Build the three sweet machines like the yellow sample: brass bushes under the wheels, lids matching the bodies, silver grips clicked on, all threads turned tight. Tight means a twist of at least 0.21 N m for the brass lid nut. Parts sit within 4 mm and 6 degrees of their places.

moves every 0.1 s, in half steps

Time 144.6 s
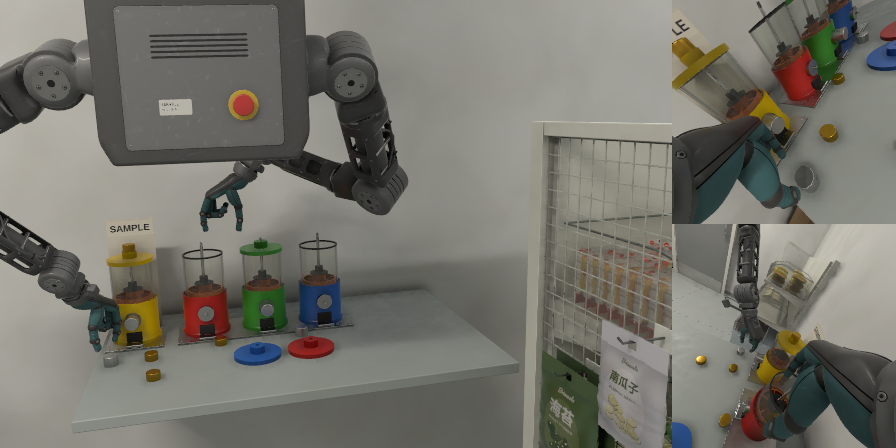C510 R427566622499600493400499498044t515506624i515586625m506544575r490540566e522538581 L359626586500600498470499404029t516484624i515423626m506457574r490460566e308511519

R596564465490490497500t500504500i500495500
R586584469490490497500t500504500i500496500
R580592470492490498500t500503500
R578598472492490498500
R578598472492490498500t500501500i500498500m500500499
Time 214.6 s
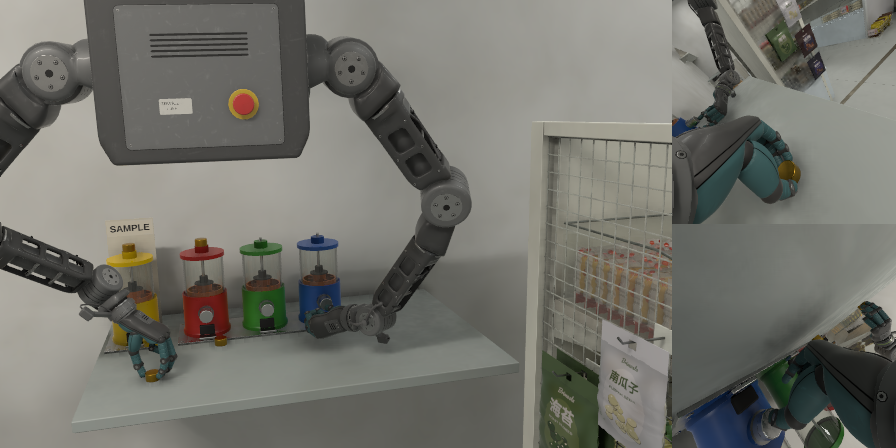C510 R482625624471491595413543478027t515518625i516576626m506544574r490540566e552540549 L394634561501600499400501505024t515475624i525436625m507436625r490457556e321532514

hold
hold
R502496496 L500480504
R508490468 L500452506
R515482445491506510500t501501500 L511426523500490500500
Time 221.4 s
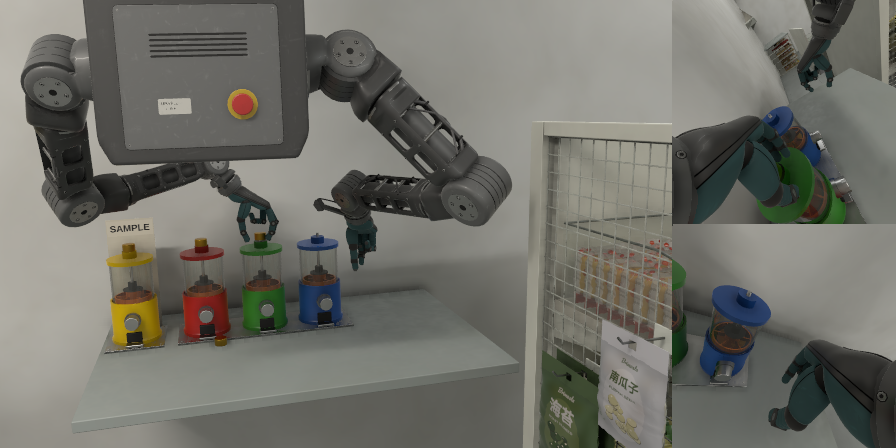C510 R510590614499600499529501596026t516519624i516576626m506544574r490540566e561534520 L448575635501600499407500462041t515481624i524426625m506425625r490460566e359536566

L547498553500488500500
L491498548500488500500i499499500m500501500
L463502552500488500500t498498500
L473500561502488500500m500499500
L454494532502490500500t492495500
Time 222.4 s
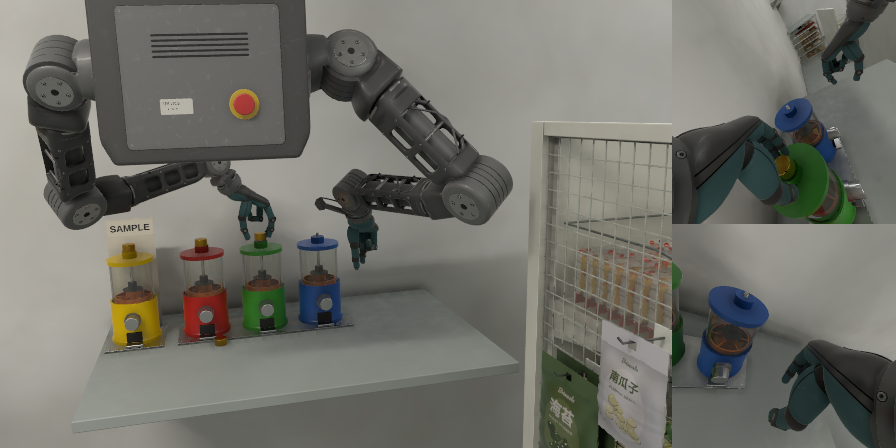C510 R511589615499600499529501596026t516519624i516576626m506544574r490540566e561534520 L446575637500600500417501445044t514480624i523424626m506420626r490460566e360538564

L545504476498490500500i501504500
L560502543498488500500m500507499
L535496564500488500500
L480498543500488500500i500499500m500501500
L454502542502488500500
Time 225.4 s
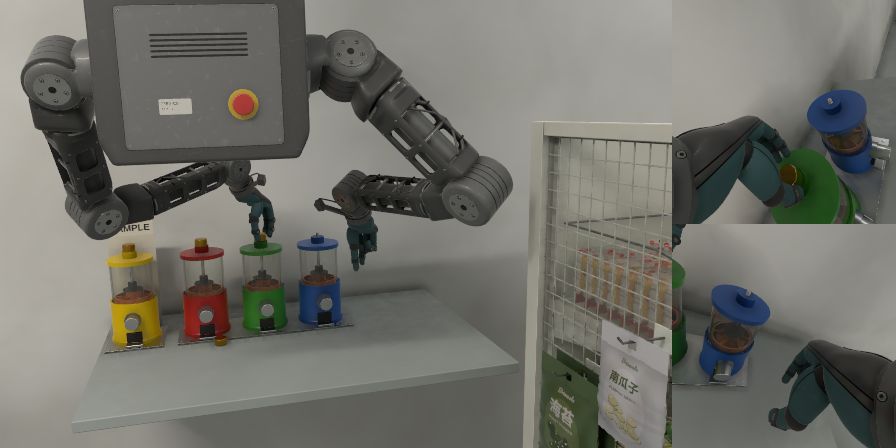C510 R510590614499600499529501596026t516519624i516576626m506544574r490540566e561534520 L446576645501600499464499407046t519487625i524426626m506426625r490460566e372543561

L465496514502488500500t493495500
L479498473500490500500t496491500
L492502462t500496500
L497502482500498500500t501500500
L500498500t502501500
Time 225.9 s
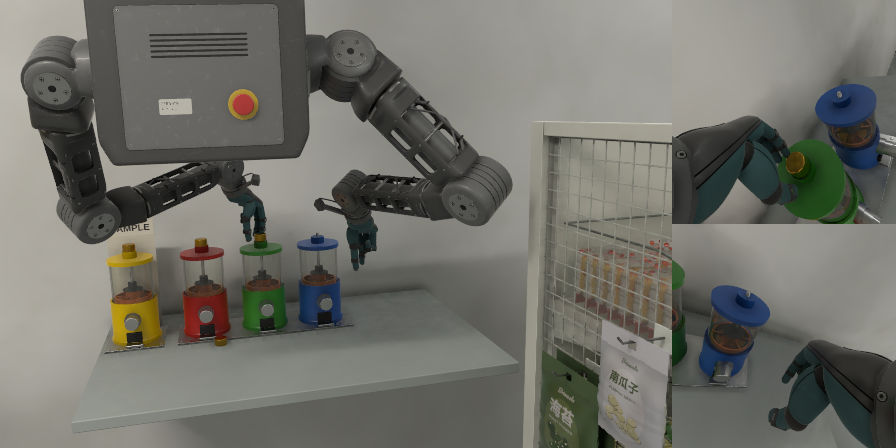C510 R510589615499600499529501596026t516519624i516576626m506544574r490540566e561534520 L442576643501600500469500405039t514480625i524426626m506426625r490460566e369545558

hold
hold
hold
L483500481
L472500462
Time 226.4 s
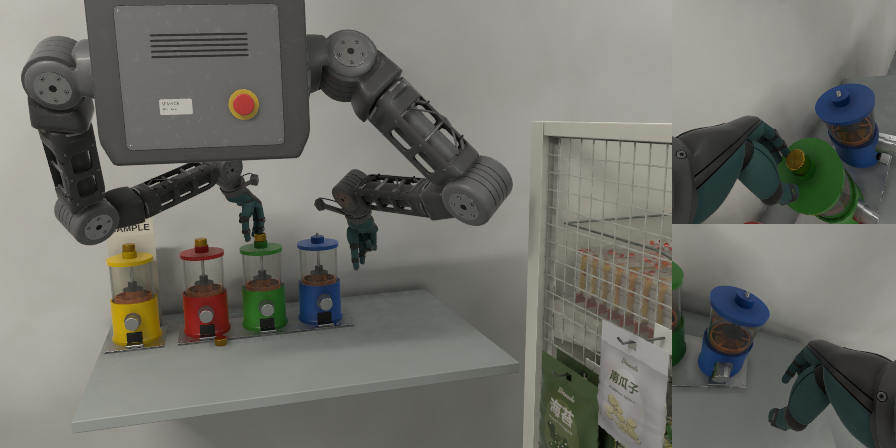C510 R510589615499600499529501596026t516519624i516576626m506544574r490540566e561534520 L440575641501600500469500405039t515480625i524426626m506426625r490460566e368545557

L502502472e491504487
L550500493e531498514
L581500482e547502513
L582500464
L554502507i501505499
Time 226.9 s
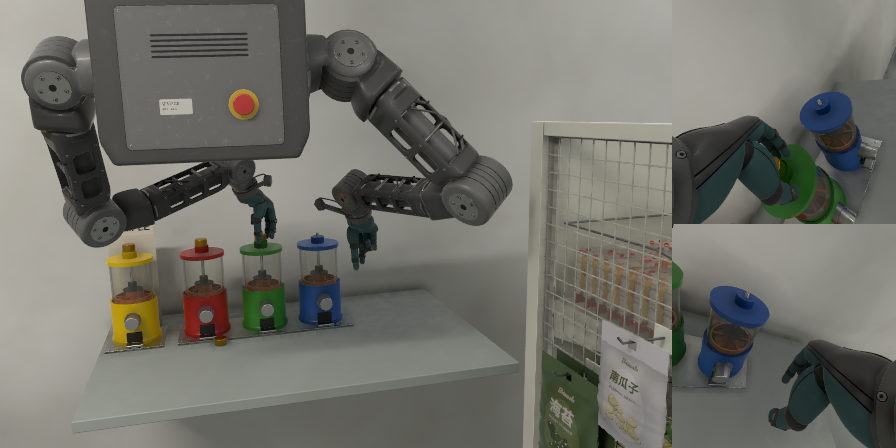C510 R510589615499600499529501596026t516519624i516576626m506544574r490540566e561534520 L451576635501600500469500405042t515480625i524426626m506421626r490460566e372546557

L526502566i500501500m501508499
L488496567
L457498524m500501500
L441504511m500499500
L441502525t493500500
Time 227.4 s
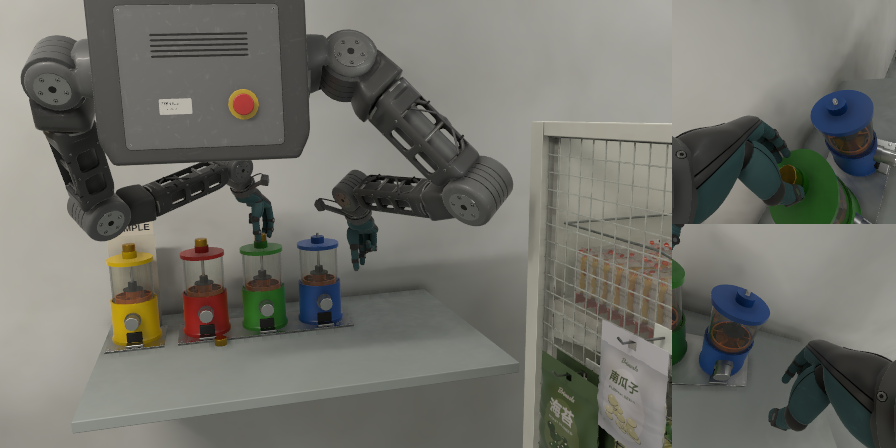C510 R510590614499600499529501596026t516519624i516576626m506544574r490540566e561534520 L447576644501600499469499405043t520484625i524426626m507426625r490460566e373544561

L444496493t492496499
L453496439t495492499
L498504436t499497500
L550502473t502500500
L581498482e547500513
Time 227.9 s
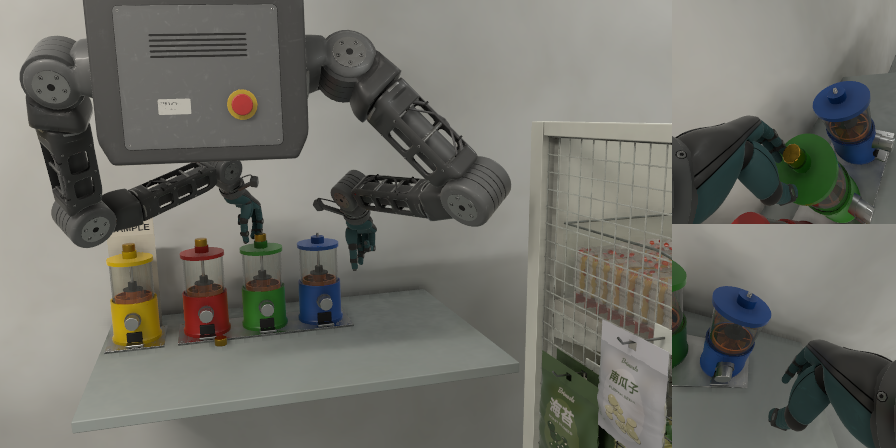C510 R510589615499600499529501596026t516519624i516576626m506544574r490540566e561534520 L444576639500600500470500405042t514480624i522421626m507425625r490460566e368546556

L584498465e542502506
L554502507i501505499
L526502568i500501499m500509498
L488496569m500504499
L459498524i500499500m500501500
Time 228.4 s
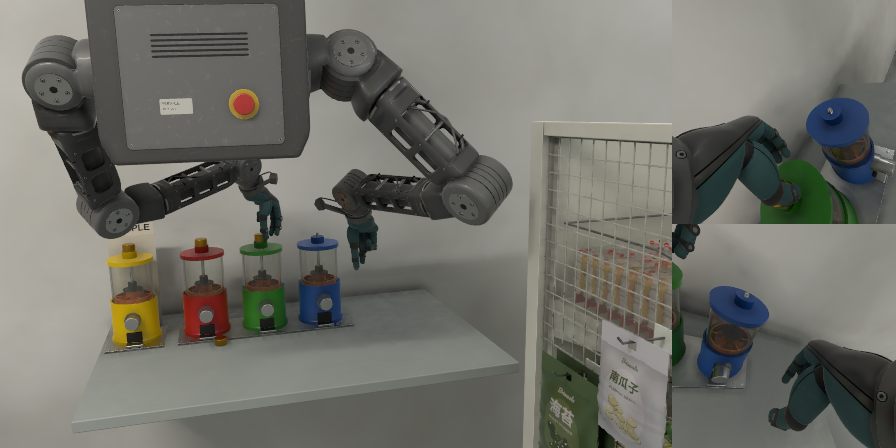C510 R511589615499600499529501596026t516519624i516576626m506544574r490540566e561534520 L452575645501600499469500405040t519482625i524426625m507427625r490460566e377543562

L441504509
L441502525t493499500
L444496493t493496499m500499500
L455496439t495493499
L500504436t500497500
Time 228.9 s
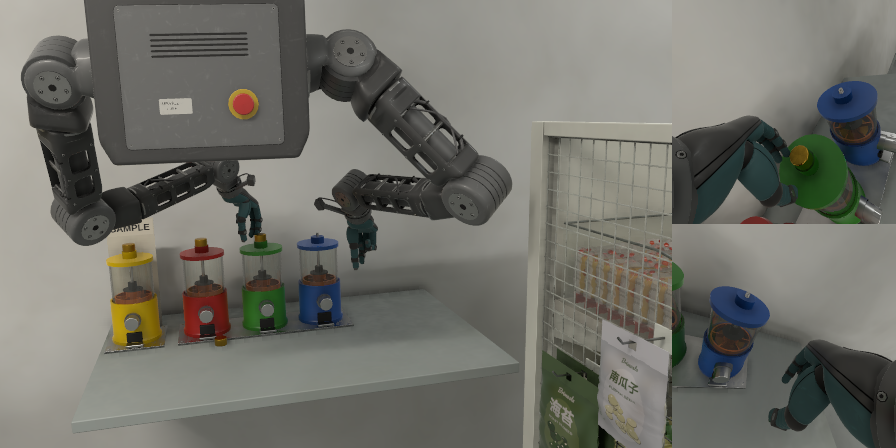C510 R510589615499600499529501596026t516519624i516576626m506544574r490540566e561534520 L439576639501600500469500405040t513480624i524425625m507425625r490460566e367545557

L549504475t501500500
L579498482
L582500464t501501500i502505500
L554502507i501505500e539490526
L528502566i500501500m500509498
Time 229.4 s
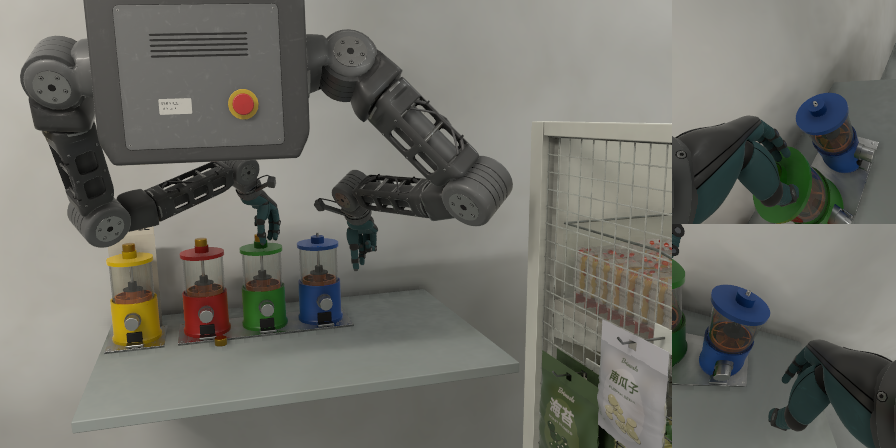C510 R510590614499600499529501596026t516519624i516576626m506544574r490540566e561534520 L452577636500600499469499405041t515481624i524426625m507423626r490460566e375546557

L488496569
L457498524m500501500
L441504511
L440502527t494499500
L444496493t493495499
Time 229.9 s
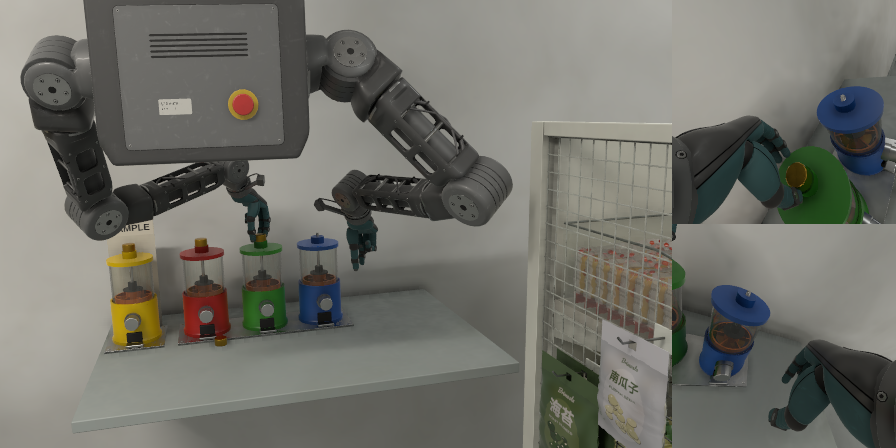C510 R510589615499600499529501596026t516519624i516576626m506544574r490540566e561534520 L443576647501600499469500405044t515485625i524426625m507426625r490460566e372543561

L453496439t496492499
L498504434t499497500
L550504473t501500500
L581498482
L586498461t502501500i502502500
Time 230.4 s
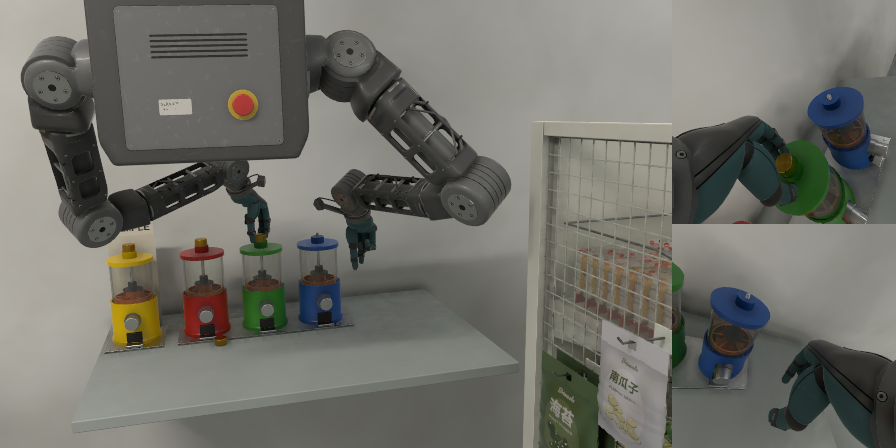C510 R510589616499600499529501596026t516519624i516576626m506544574r490540566e561534520 L448576638500600500470500405044t514480624i523423626m506420626r490460566e371546556

L553502481i501506500
L521502523500500500500i500502500m500509498
L481498547500492500500e501486522
L460498532500486500500t500496500i500506500m500505500
L463500510500482500500i500505500
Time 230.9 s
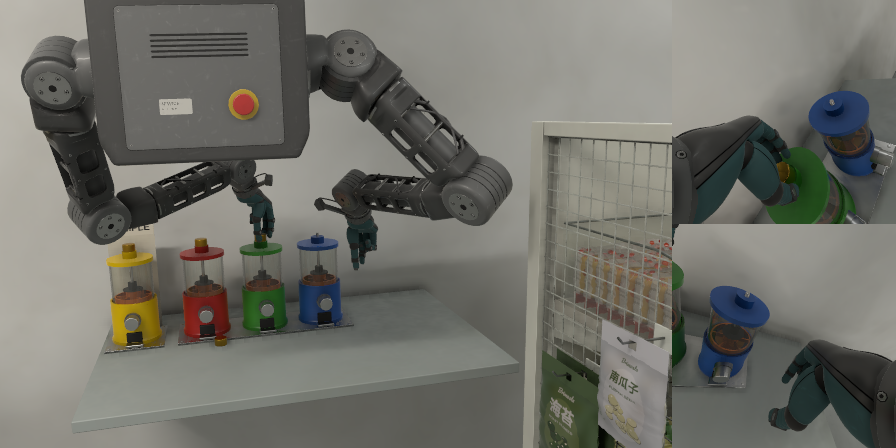C510 R510589615499600499529501596026t516519624i516576626m506544574r490540566e561534520 L447576641500600500476500403035t515479624i524429626m506428625r490460566e374545558

L484500501500482500500i500505500m500504500
L502498502500488500500t500496500i500503500m500505500
Li500501500
Lt500496500m500505500
Lt500495499i500504499m500502499
Lt501482495i499511497m499508496r500500498
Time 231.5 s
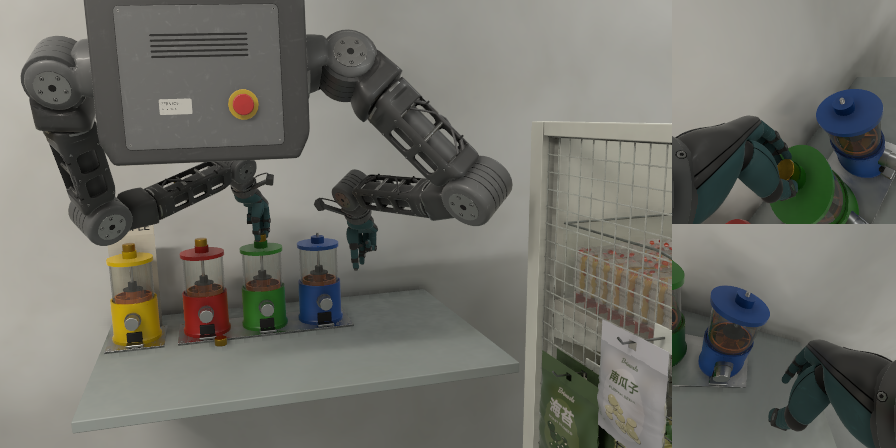C510 R510589615499600499529501596026t516519624i516576626m506544574r490540566e561534520 L447576642500600500483500402028t515475624i524432626m506433626r490460566e375546558

L500500498500504500500t502471490i498516495m499513494r500500497
L500500500500526500500
L500500500500552500500t502479494i498511497m500510497r500500497
L500498500500568500500t501478493i498511497r500500497
L500498500500568500500t499475491i498513496m500511496
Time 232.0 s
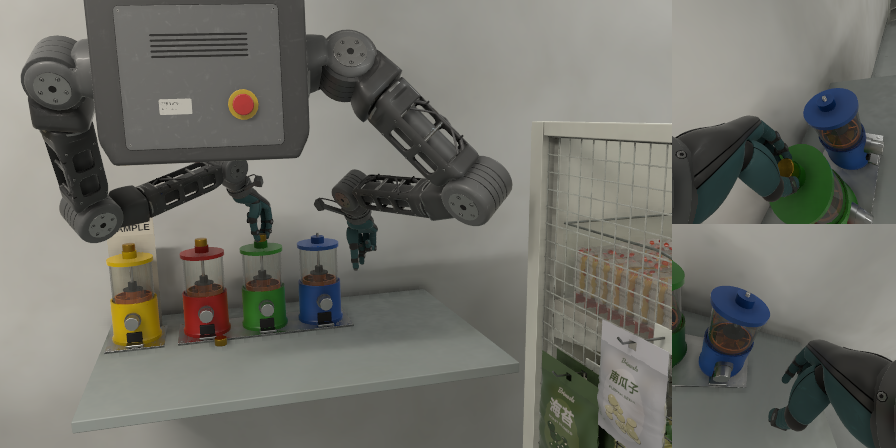C510 R510589615499600499529501596026t516519624i516576626m506544574r490540566e561534520 L447576641500600500455500411022t520472624i524435625m505435625r490459561e369544560

L500498500500558500500t497473489i498515495m500513494r500500497
L500496502500546498500t496472489i498516495m500514494
L502496502500526498500t494473489r500499497
Lm501513495
L502496500500502500500
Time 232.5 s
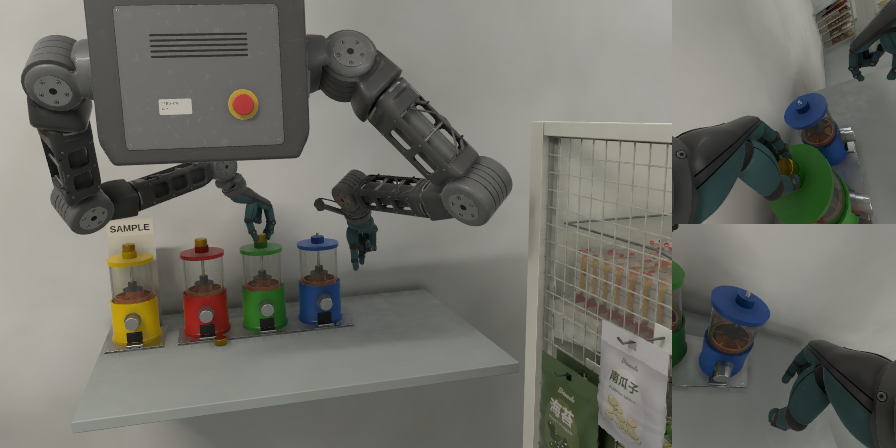C510 R510589615499600499529501596026t516519624i516576626m506544574r490540566e561534520 L446576641500600500429500430021t521471624i524435625m505436624r490459557e364540563

Lt492472489i498515495r500499499
hold
hold
L500496500500496500500t495479493i498511497m500509496r500499499
L500496500498490500500t497493498i499504499m500503499r499500500
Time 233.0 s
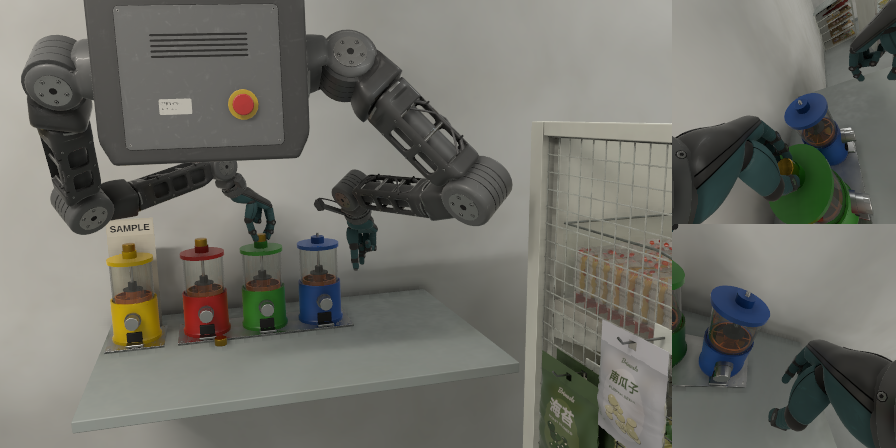C510 R510589615499600499529501596026t516519624i516576626m506544574r490540566e561534520 L446576641500600500430500429021t521471624i524435625m506435625r490458556e364540563

L500498500498476500500t500501500i500499500m500499500r500501500
L500498500500462500500t500503500i500497500m500497500r500501501
L500498500500446500500t501504500i500495500m500496500
L500500500500438500500t495496499i499502499m501502499r500502509
L500502500500440502500t496485497i499509498m501508498r500501507
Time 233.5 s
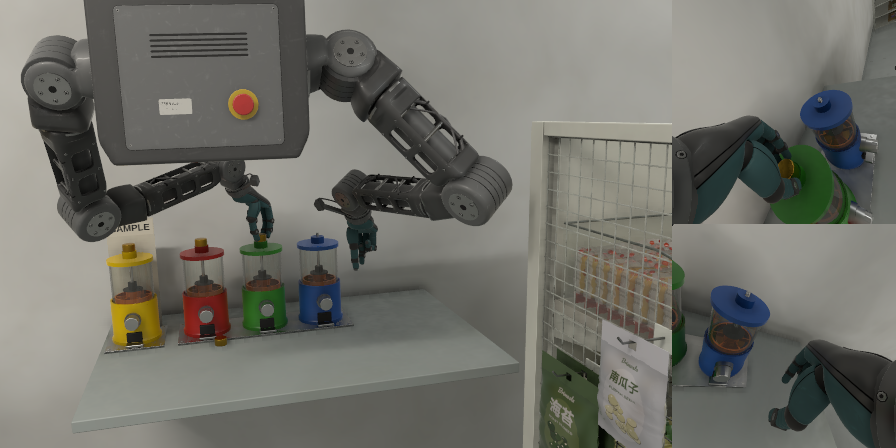C510 R510589615499600499529501596026t516519624i516576626m506544574r490540566e561534520 L447576641501600499460500408029t520475624i524431625m506432625r490459559e370544559

L500502500500448502500t498475493i498514497m500513496r500500503e534510492
L498500500500468502500t501473491i498514496m499513495r500500497
Lt503476492i498511497m499512496r500500497
Lt505473491i498513497m500513495r500500497
Lt506470489i498515496m500515494r500499497
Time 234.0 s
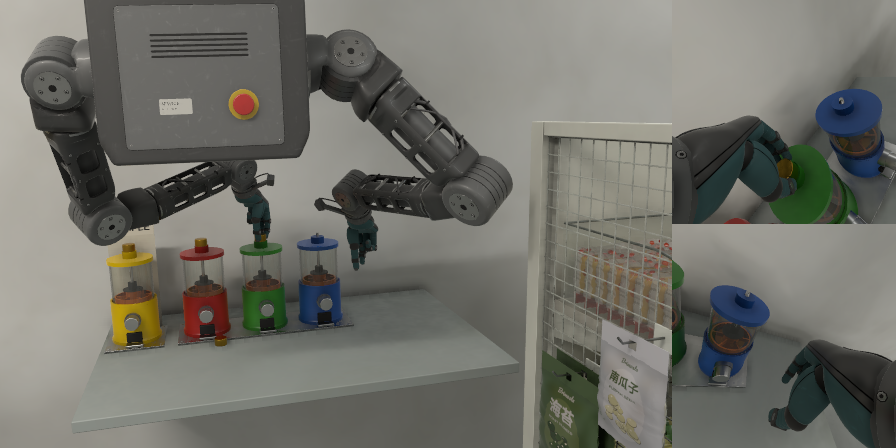C510 R510589615499600499529501596026t516519624i516576626m506544574r490540566e561534520 L447576641500600500483500401024t515472624i524434625m506434625r490459560e375546558

Lt506467487i498517495m500516493
L498500502500504500500i497517494r500499498
L498500502500526500500t506467486r500499498
L498500502500552500500
L498500500500568500500t505470488i498515495m499514494r500499499
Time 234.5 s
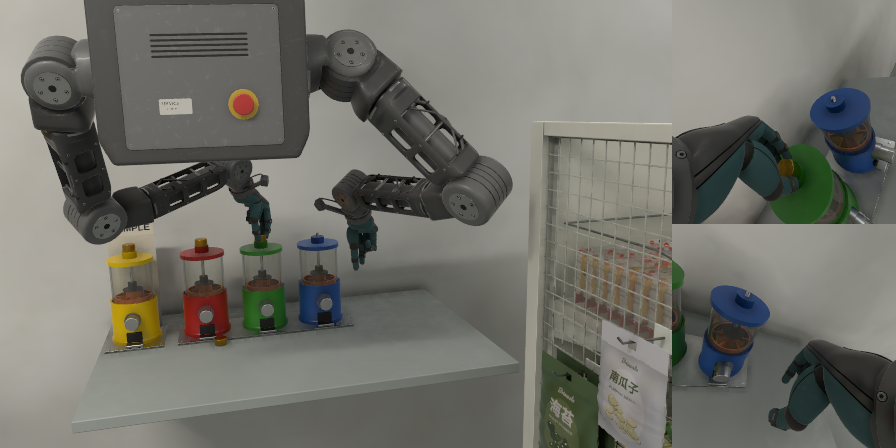C510 R510589615499600499529501596026t516519624i516576626m506544574r490540566e561534520 L446576641500600500467500406023t520472624i524434625m506435625r490458556e371544559

L500500500500570500500t502469487i498517494r500499499
L502500500498560500500t499468487i497518494
L504498498498546500500
L504498498498526500500t493470488
hold
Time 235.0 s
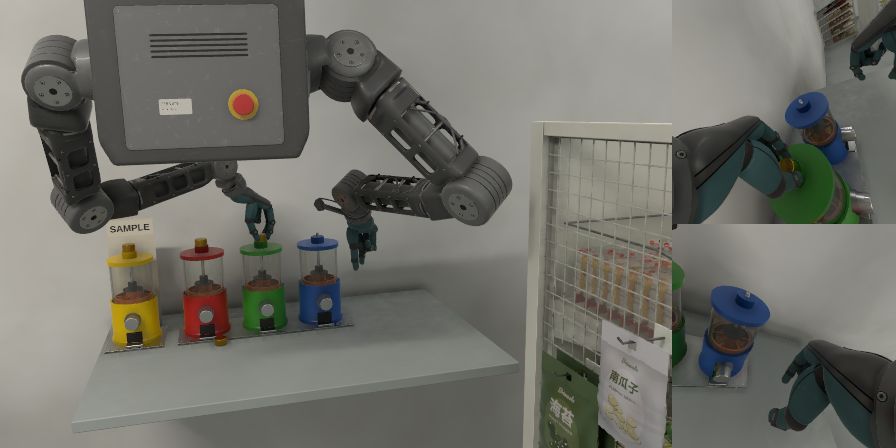C510 R510589615499600499529501596026t516519624i516576626m506544574r490540566e561534520 L446576642500600500429500430019t527469623i523434625m505437624r490457555e364540564

L502496498
Lt491471488
hold
L502496498500498498500t494485496i499509498m501506498
L502498498500492500500t501500500i500501500m500501500
L500498498500482500500t501502500i500498500m500498500
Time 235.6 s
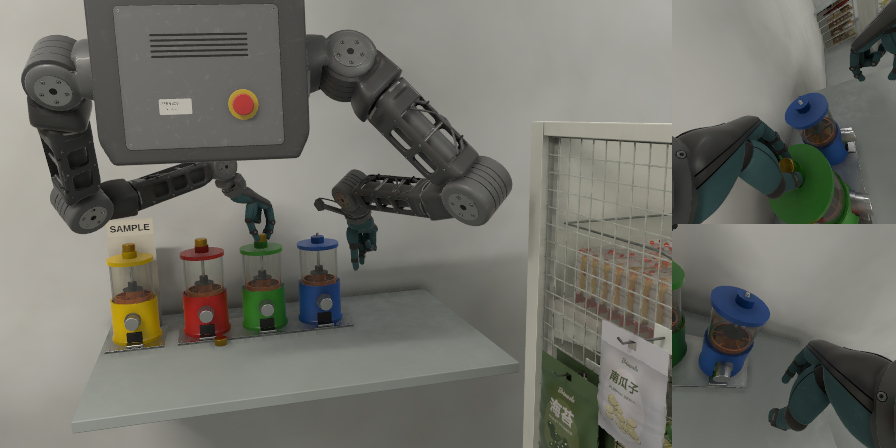C510 R510589615499600499529501596026t516519624i516576626m506544574r490540566e561534520 L446576641500600500430500429020t526470624i523434625m505436625r490457555e364540563

L500498500500468500500t501504500i500496500m500497500
L500500498500454500500t497509500i500491500m500491500r500501503
L500500500500440500500t492510500i500491500m501490500r500502506
L500500500500436500500t488496501i501505500m502499501r500503510
L498500500500442500500t491495500i501506499m502499500
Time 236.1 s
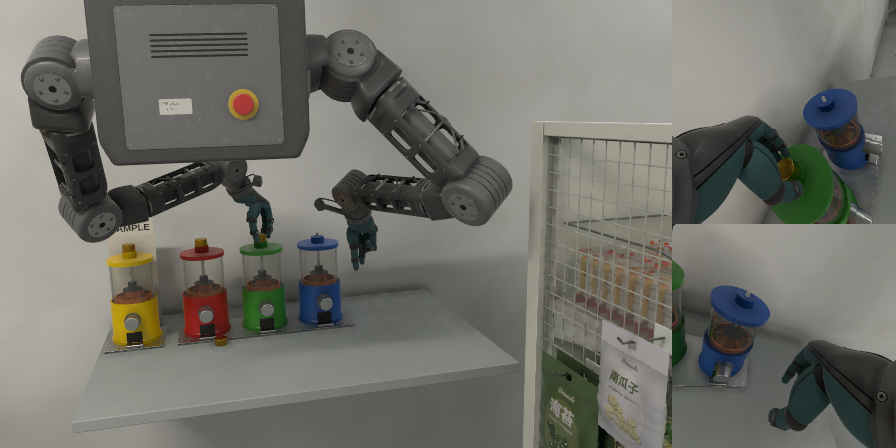C510 R510589615499600499529501596026t516519624i516576626m506544574r490540566e561534520 L446576641501600500465500406039t519479624i523426626m506426625r490459561e371544559

L500500500500458502500i501506500m501499500
L500500500500478502500t499494500i500506500
L500500500t500494499i499502500m500503500
Lt502482495i499508498m499511498r500499498
Lt504471489i498513495m499516495r500500497
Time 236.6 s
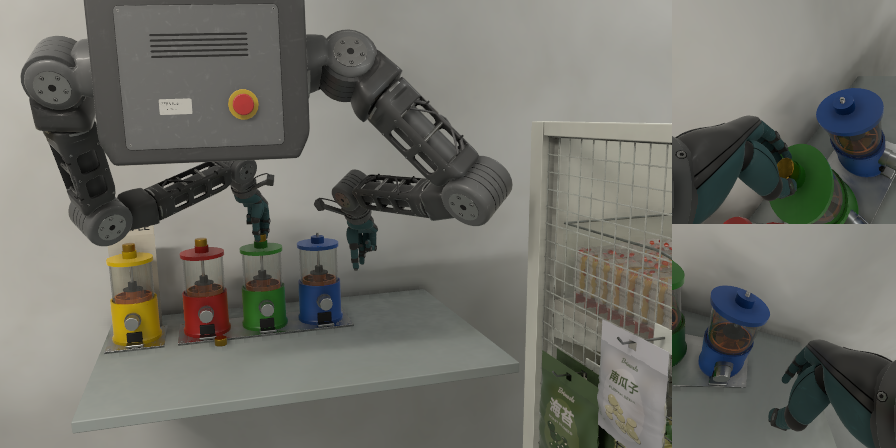C510 R510589615499600499529501596026t516519624i516576626m506544574r490540566e561534520 L446576641500600499484499401026t515472624i524432626m506430625r490460566e375546558

Lt504469487i498516494m499514494
L500498502500516500500t504468487i497519494m500513495r500500497
L500498504500542500500m500512496r500500497e463486514
L500498504500562500500
L500498502500570500500r500499497
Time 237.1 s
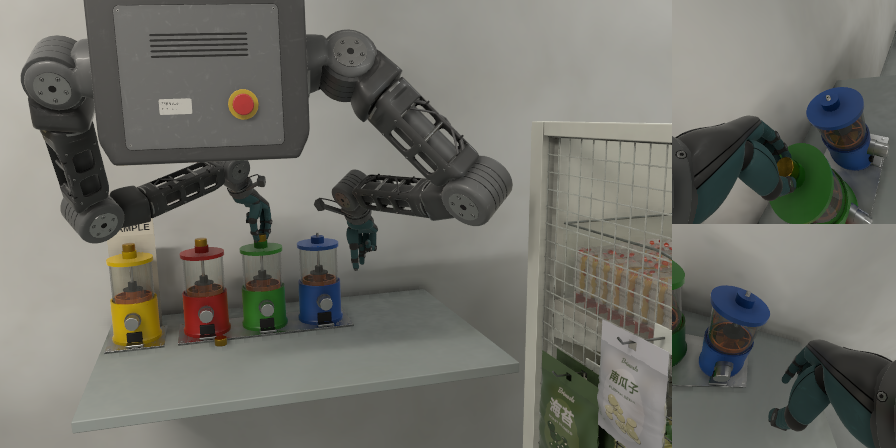C510 R510589615499600499529501596026t516519624i516576626m506544574r490540566e561534520 L446576641500600499461499408022t515471624i523433625m506434624r490460561e369544560

L502498502500564500500
L502498502500554498500
L502498500500536498500t501468486m500510496r500499497
hold
L502498500500506500500t500471488i499517494m500509496
